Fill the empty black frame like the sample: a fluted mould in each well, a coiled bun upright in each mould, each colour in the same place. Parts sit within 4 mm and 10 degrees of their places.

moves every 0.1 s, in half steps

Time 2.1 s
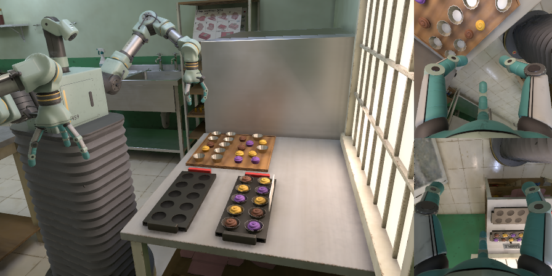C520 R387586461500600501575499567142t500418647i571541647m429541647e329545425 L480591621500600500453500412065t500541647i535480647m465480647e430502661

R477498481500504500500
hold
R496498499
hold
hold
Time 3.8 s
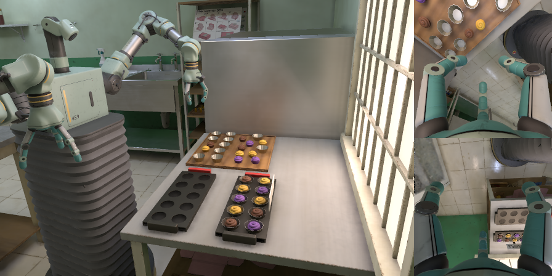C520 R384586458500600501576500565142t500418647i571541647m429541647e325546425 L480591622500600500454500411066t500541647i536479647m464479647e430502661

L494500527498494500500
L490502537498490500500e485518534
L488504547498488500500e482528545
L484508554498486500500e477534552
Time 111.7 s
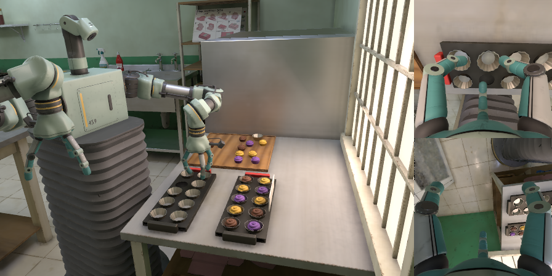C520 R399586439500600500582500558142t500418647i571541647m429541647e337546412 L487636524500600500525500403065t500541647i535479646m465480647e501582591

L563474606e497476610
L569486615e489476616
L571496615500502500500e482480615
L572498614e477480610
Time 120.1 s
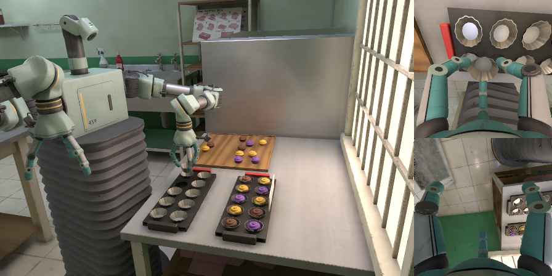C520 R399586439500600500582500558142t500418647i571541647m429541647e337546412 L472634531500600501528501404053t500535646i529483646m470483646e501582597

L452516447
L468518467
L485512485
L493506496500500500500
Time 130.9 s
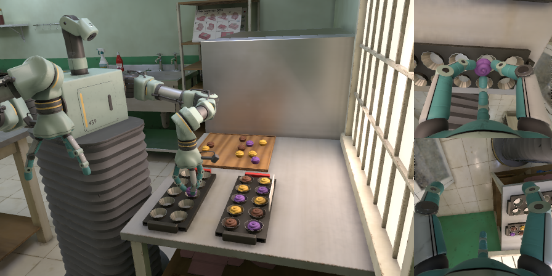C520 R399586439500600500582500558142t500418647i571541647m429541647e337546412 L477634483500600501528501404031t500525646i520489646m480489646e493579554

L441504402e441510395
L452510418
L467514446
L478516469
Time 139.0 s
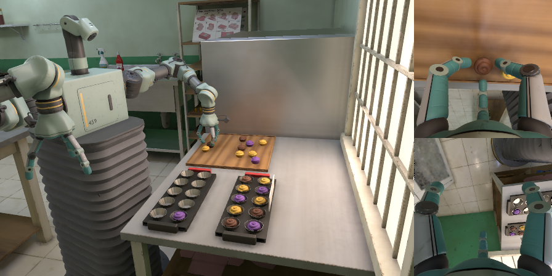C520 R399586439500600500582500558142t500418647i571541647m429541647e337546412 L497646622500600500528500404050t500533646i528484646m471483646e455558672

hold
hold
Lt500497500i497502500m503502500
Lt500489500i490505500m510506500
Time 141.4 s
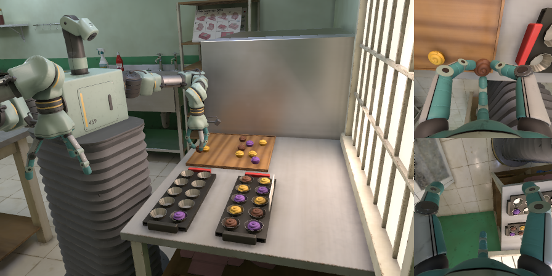C520 R399586439500600500582500558142t500418647i571541647m429541647e337546412 L483634576500600500529500404031t500524646i521488646m479488646e482572649

L462496371
L460498371
L460498373
L458498372
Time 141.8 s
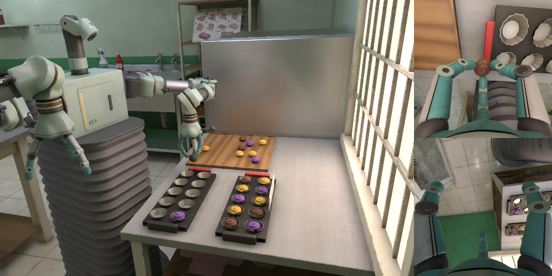C520 R399586439500600500582500558142t500418647i571541647m429541647e337546412 L477634553500600500529500404031t500524646i521488646m479488646e496578623

L460498373
L460496373
L460498373
L457498374
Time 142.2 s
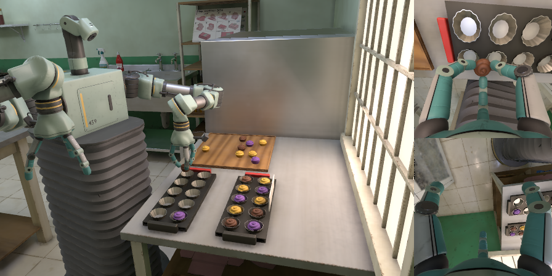C520 R399586439500600500582500558142t500418647i571541647m429541647e337546412 L470634530500600500529500404031t500524646i521488646m479488646e501581595

L457498374
L457498374
L457498374
L457498376
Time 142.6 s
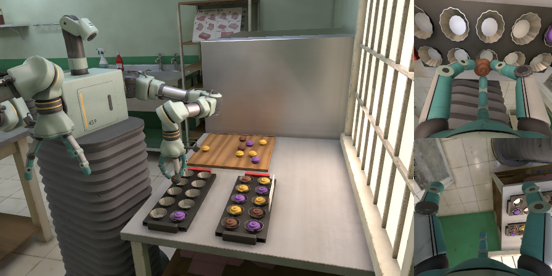C520 R399586439500600500582500558142t500418647i571541647m429541647e337546412 L462634507500600501528501404031t500524646i521488646m479488646e498582569

L457498376e455502376
L457498376e448502380
L458500379e442502387
L464504392t500496499i496503499m504503499e443500402
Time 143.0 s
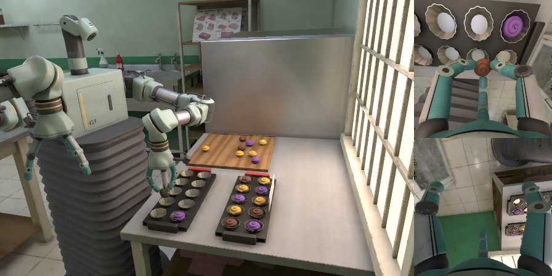C520 R399586439500600500582500558142t500418647i571541647m429541647e337546412 L455634484500600501529501404031t500524646i521488646m479488646e489582548

L470510412i495503498m504503498e447506421
L478514440e460508447
L487516465
L495510487
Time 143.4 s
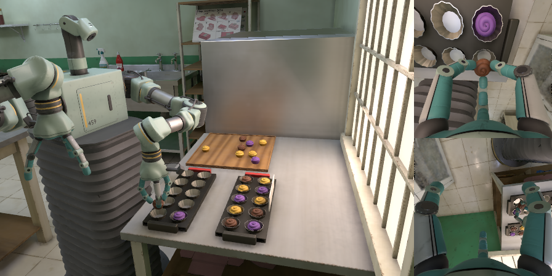C520 R399586439500600500582500558142t500418647i571541647m429541647e337546412 L451637473500600501529501404031t500524646i520489646m479489646e482583536

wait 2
L500498502
hold
L500502502
L497518503
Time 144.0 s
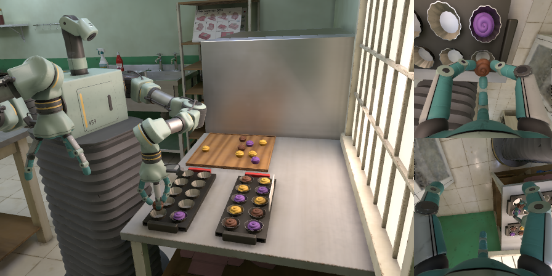C520 R399586439500600500582500558142t500418647i571541647m429541647e337546412 L451638473500600500528500404031t500524646i520489646m479489646e481583536

L499536504
L499540506e496516501
L499528504t500497499i497502499m503502499e498506500
L500512502t500499500i499501500m501501500e500494498
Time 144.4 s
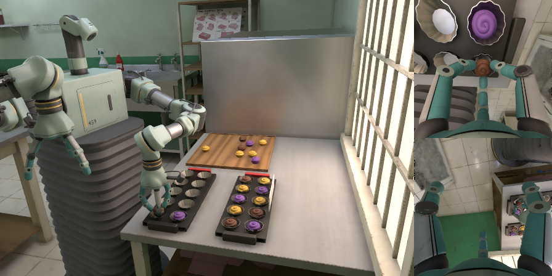C520 R399586439500600500582500558142t500418647i571541647m429541647e337546412 L451644473500600500528500404031t500524646i520489646m479489646e481586537

Lt500501500i501500500m499500500e498500498
Lt500502500i502499500m498499500
Lt500503500i503498500m497498500
Lt500504500i504498500m496498500
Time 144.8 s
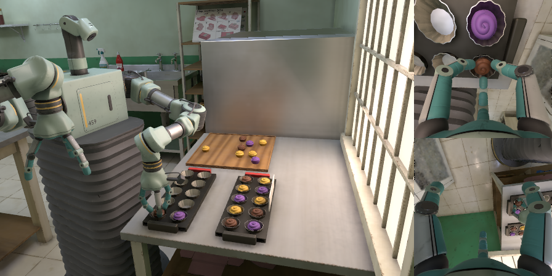C520 R399586439500600500582500558142t500418647i571541647m429541647e337546412 L451645473500600500529500404035t500526647i522488647m477488646e481586536

Lt500504500i503498500m497498500
Li502498500m498498500
hold
Li501499500
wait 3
L499498504
L501498506
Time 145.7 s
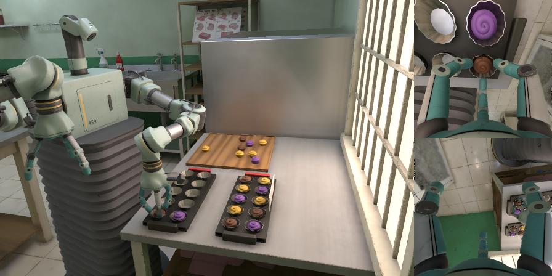C520 R399586439500600500582500558142t500418647i571541647m429541647e337546412 L451645473500600500528500404043t500530647i526485647m474485646e481586536

hold
hold
hold
L499484504
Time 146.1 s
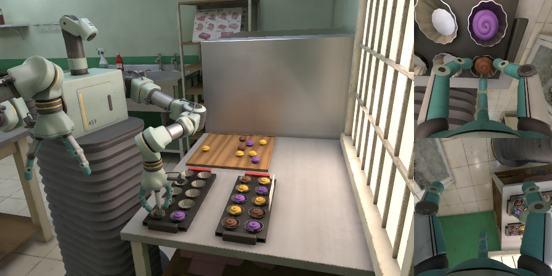C520 R399586439500600500582500558142t500418647i571541647m429541647e337546412 L451645473500600500528500404043t500530647i526485647m474485646e481586537

L501468506t500503500i503498500m497498500
L509448516500498500500
L519440535500496500500i502499500
L537448565500494500500
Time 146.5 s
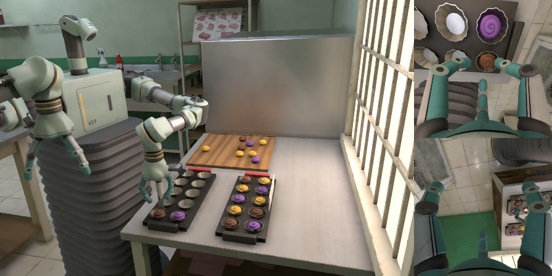C520 R399586439500600500582500558142t500418647i571541647m429541647e337546412 L453637476500600500530500405049t500533647i528484647m471484647e484581538

L556466594500492500500
L568484613500490500500
L571492617500490500500e555504616
L569496617500490500500
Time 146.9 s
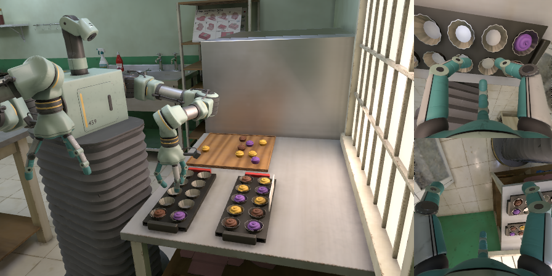C520 R399586439500600500582500558142t500418647i571541647m429541647e337546412 L465634495500600499535499406049t500533647i528484647m471483647e494579556

L569498615502492500500
L569498615502492500500
L569498615502492500500
L569498617500490500500
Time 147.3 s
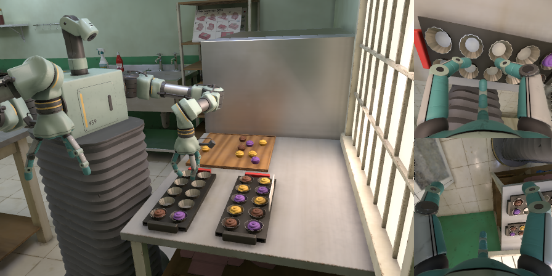C520 R399586439500600500582500558142t500418647i571541647m429541647e337546412 L477634516500600500540500408049t500533647i528484647m471483647e501578579

L571498617500490500500
L571498617500490500500
L569496615500492500500
L569498615500492500500
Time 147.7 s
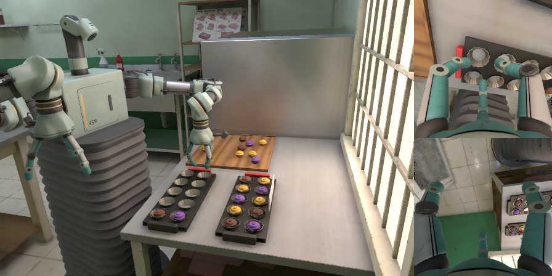C520 R399586439500600500582500558142t500418647i571541647m429541647e337546412 L490634536500600500545500411049t500533647i528484647m471483647e501576603

L569498615500492500500
L569498617502490500500
L569498615502490498500
L569498615502490500500
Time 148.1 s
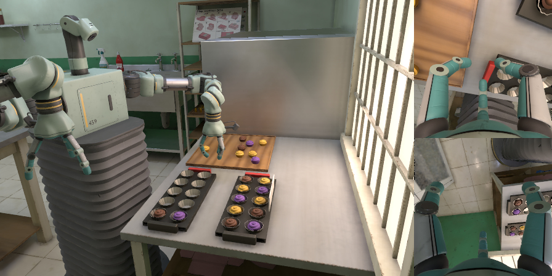C520 R399586439500600500582500558142t500418647i571541647m429541647e337546412 L503634557500600500550500414049t500533647i528484647m471483647e496573625

L569498615500490500500
L569496615500490500500
L569496615500492498500
L569498615500492498500
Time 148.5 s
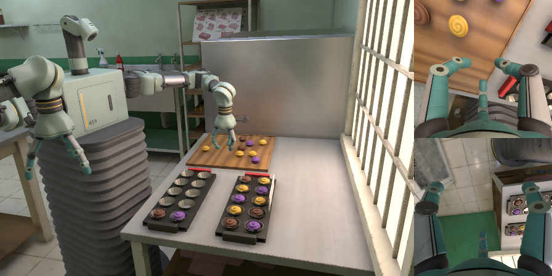C520 R399586439500600500582500558142t500418647i571541647m429541647e337546412 L516633577500600500555500417049t500533647i528484647m471483647e488570640

L569498615500492498500
L569498615500490500500
L568500613500490500500
L561506599500492500500
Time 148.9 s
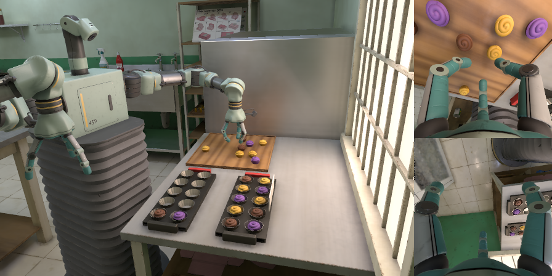C520 R399586439500600500582500558142t500418647i571541647m429541647e337546412 L528634598500600500560500420049t500533647i528484647m471483647e482568649

L548510582500494498500
L533514556500496498500
L519516535502496498500
L507512516
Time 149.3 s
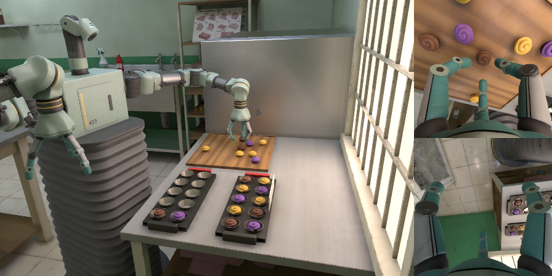C520 R399586439500600500582500558142t500418647i571541647m429541647e337546412 L534637608500600500562500422049t500533647i528484647m471483647e480568652

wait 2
L498496500
hold
L498498500
L497510497
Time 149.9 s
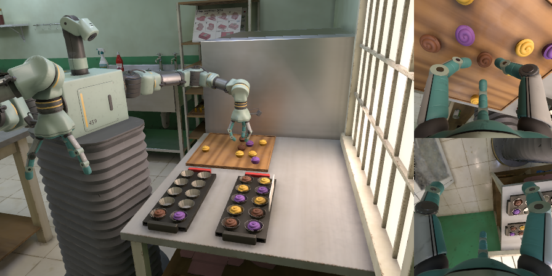C520 R399586439500600500582500558142t500418647i571541647m429541647e337546412 L535638608500600500562500422049t500533647i528484647m471483647e480568652

L495526497498500500500
L495538497
L496542499
L498532500
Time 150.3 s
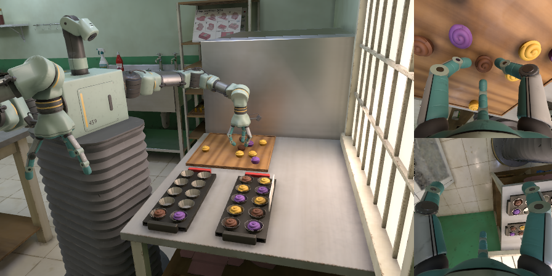C520 R399586439500600500582500558142t500418647i571541647m429541647e337546412 L534644607500600500562500422049t500533647i528484647m471483647e480570651

L498522500
hold
hold
hold
Lt500496500i496502500m504502500
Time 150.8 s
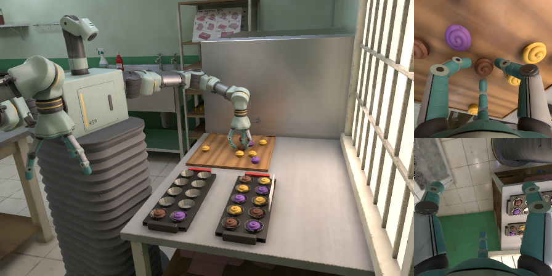C520 R399586439500600500582500558142t500418647i571541647m429541647e337546412 L534647607500600500562500422049t500533647i528484647m471483647e481571651

Lt500489500i490506500m510506500
Lt500497499i496502499m504502499
Lt500498500i498501500m502501500
Lt500499500i499501500m501500500
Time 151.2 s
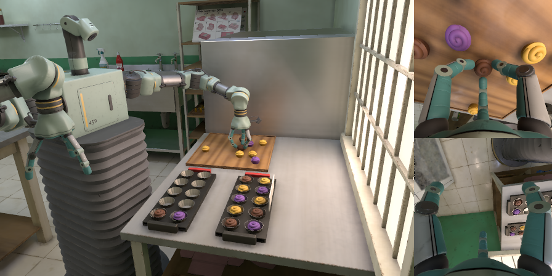C520 R399586439500600500582500558142t500418647i571541647m429541647e337546412 L534647607500600500562500422037t500527646i523487646m477487646e481571651

Lt500494499i494504498m506503499
Li493504498m506504498
Lt500499500i499500500m500501500
Lt500497499i496502499m504502499
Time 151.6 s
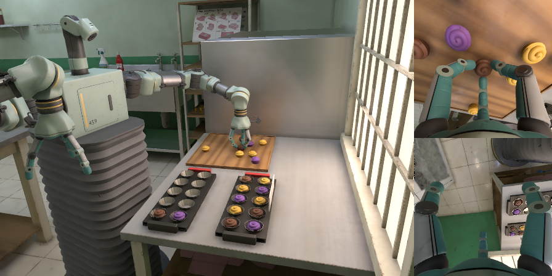C520 R399586439500600500582500558142t500418647i571541647m429541647e337546412 L534647607500600500562500422033t500525647i521488647m478488646e481571651

Lt500496498i495503498m505502498
Lt500495498m506503498
hold
Lt500496499
hold
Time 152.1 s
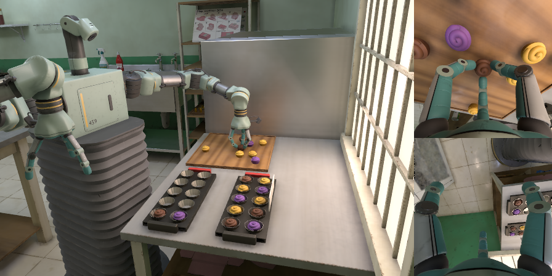C520 R399586439500600500582500558142t500418647i571541647m429541647e337546412 L534647607500600500562500422032t500524646i521488646m479488646e481571651

hold
hold
hold
L496496499
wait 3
L498484500
L498470498
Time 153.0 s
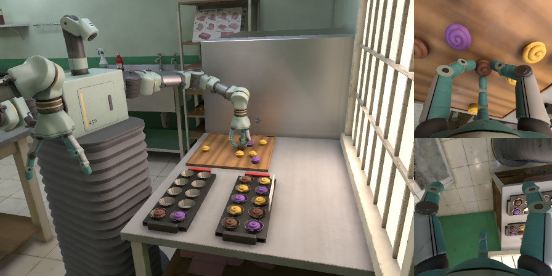C520 R399586439500600500582500558142t500418647i571541647m429541647e337546412 L534646607500600500562500422031t500523646i520488646m479488646e481571651

L494448491
L486436479
L472438449
L458454419
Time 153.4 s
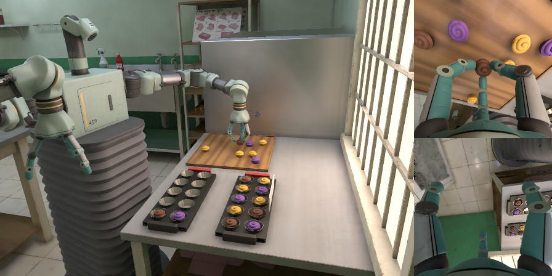C520 R399586439500600500582500558142t500418647i571541647m429541647e337546412 L532637604501600500562499422031t500523646i520488646m479488646e480568651

L445474394
L443488385
L441496385
L441498385
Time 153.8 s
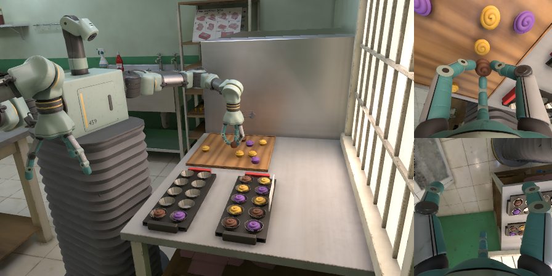C520 R399586439500600500582500558142t500418647i571541647m429541647e337546412 L523634584501600500562500422031t500523646i520488646m480488646e486570644

L440498387
L440496387
L440496387
L441496385
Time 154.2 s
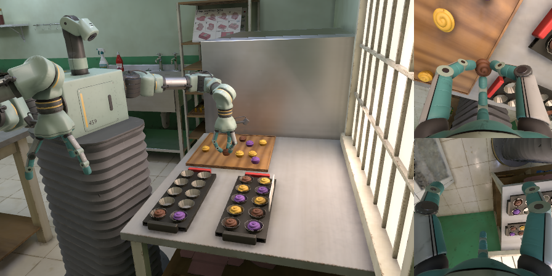C520 R399586439500600500582500558142t500418647i571541647m429541647e337546412 L513634564500600500562500422031t500523646i520488646m480488646e493573632

L441498385
L440498387
L442498387
L442498387
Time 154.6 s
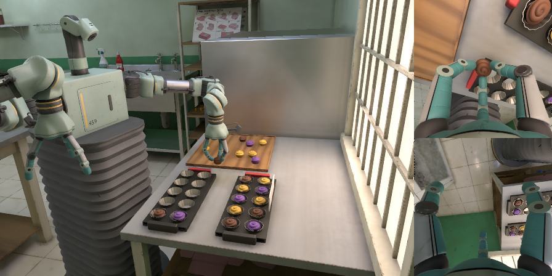C520 R399586439500600500582500558142t500418647i571541647m429541647e337546412 L502634543500600500562500422031t500523646i520488646m480488646e499576614

L442498387
L440496387
L440496387
L442496387
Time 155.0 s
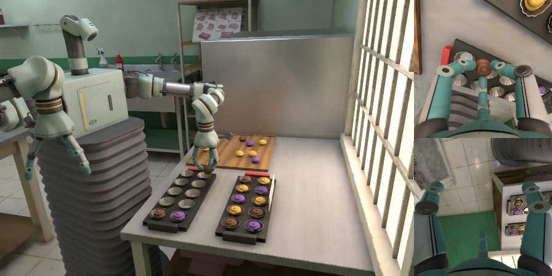C520 R399586439500600500582500558142t500418647i571541647m429541647e337546412 L492634522500600500562500422031t500523646i520488646m480488646e502578592

L442498387
L442498387
L442500389
L443500392
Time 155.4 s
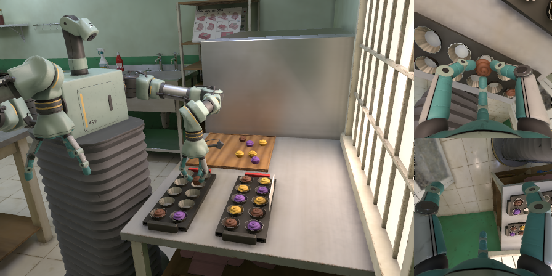C520 R399586439500600500582500558142t500418647i571541647m429541647e337546412 L482634502500600500562500422031t500523646i520488646m480488646e499579570

L449506403
L457510421
L472516447
L482516470
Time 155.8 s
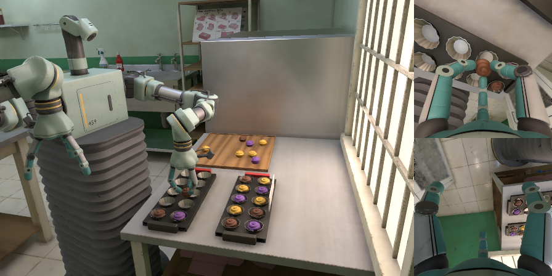C520 R399586439500600500582500558142t500418647i571541647m429541647e337546412 L474636486500600500562500422031t500523646i520488646m480488646e493580554

L492510488
hold
hold
hold
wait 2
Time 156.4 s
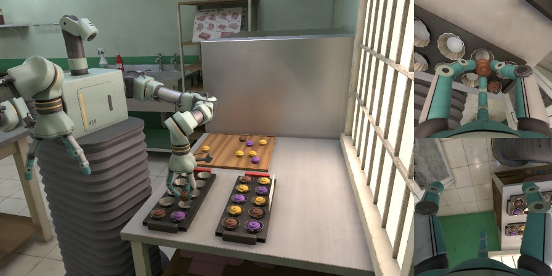C520 R399586439500600500582500558142t500418647i571541647m429541647e337546412 L473637484500600500562500422031t500523646i520488646m480488646e492581552

L501498504
hold
hold
L499498504
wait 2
L499518504
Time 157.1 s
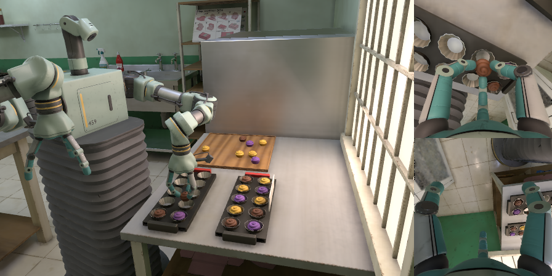C520 R399586439500600500582500558142t500418647i571541647m429541647e337546412 L473638485500600500562500422031t500523646i520488646m480488646e492581553

L499536506
L499542506
L499528504500500500500t500498500i497503499m504502499
L500514502t500499500i499501500m501501500
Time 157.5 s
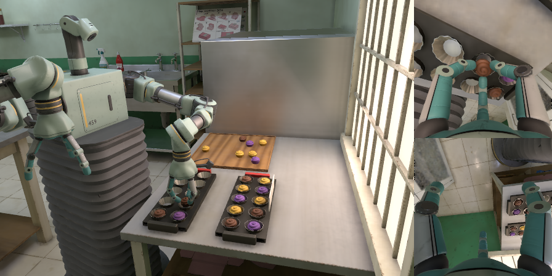C520 R399586439500600500582500558142t500418647i571541647m429541647e337546412 L473644485500600500562500422031t500523646i520488646m480488646e491585553

Lt500501500i501499500m499500500
Lt500502500i502498500m498499500
Lt500503500i503498500m497498500
Lt500504500i503498500m496498500
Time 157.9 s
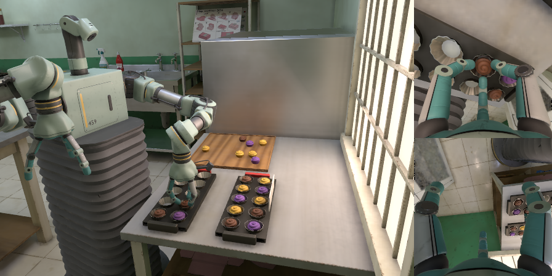C520 R399586439500600500582500558142t500418647i571541647m429541647e337546412 L473645485500600500562500422035t500526647i522487646m478487646e491586553

Lt500504500i503498500
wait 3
Li501500500
hold
hold
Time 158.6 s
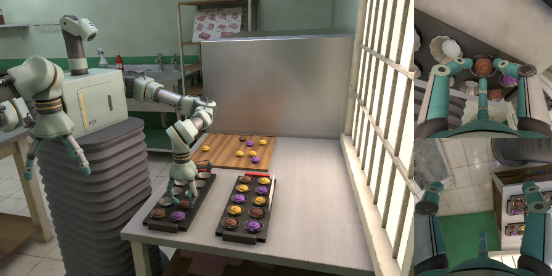C520 R399586439500600500582500558142t500418647i571541647m429541647e337546412 L473645485500600500562500422043t500529647i526485646m475485646e491586553

L499484504
L501470506t500504500i503498500m497498500
L507450516
L517442534
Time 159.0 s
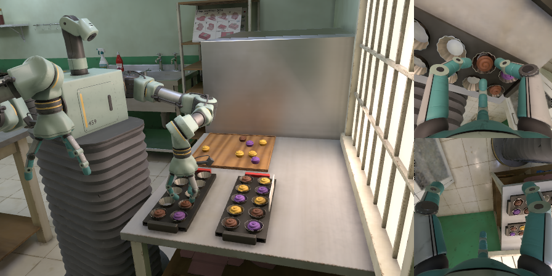C520 R399586439500600500582500558142t500418647i571541647m429541647e337546412 L474639486500600500562500422049t500533647i528484647m472484647e492583554

L533450564e530474560
L550466592e536488591
L560484611
L563492618
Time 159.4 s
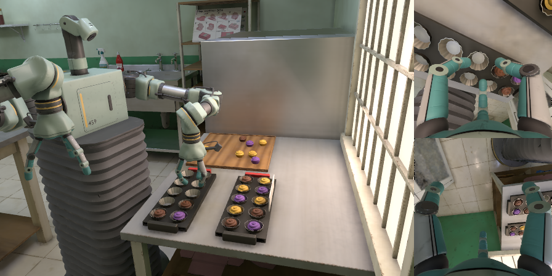C520 R399586439500600500582500558142t500418647i571541647m429541647e337546412 L483634502500600500562500422050t500533647i529483647m472484647e498579568

L561496617
L561498615
L561498615
L563498616
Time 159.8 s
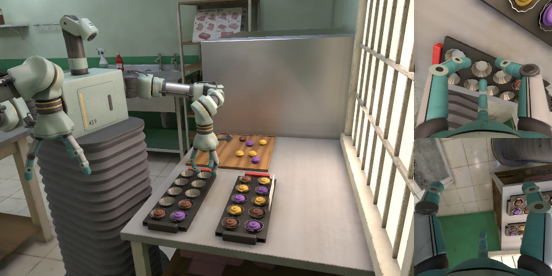C520 R399586439500600500582500558142t500418647i571541647m429541647e337546412 L494634522500600500562500422050t500533647i529483647m472484647e502578590

L563498618
L563498618
L561498617
L561498615
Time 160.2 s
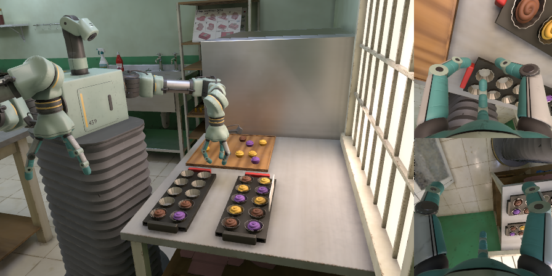C520 R399586439500600500582500558142t500418647i571541647m429541647e337546412 L505634543500600500562500422050t500533647i529483647m472484647e500575611

L561498615
L563498616
L561498615
L562498613
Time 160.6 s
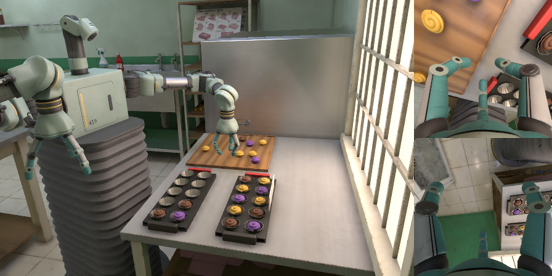C520 R399586439500600500582500558142t500418647i571541647m429541647e337546412 L517634563500600500562500422050t500533647i529483647m472484647e495572629

L562498613
L562500613
L554504602
L544510583
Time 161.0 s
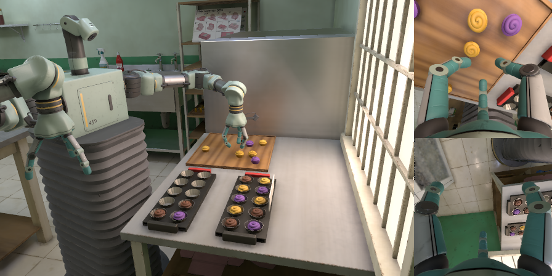C520 R399586439500600500582500558142t500418647i571541647m429541647e337546412 L527635583500600500562500422050t500533647i529483647m472484647e488570640

L529516555
L517516534
L507510516
hold
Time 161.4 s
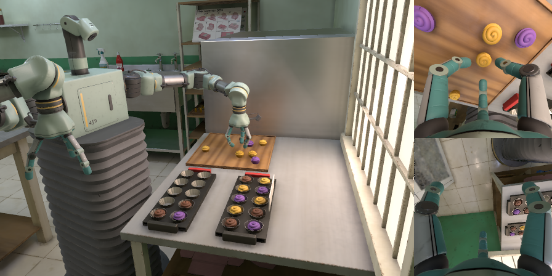C520 R399586439500600500582500558142t500418647i571541647m429541647e337546412 L531637589500600500562500422050t500533647i529483647m472484647e486570643

hold
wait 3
L497498497
hold
L497498497
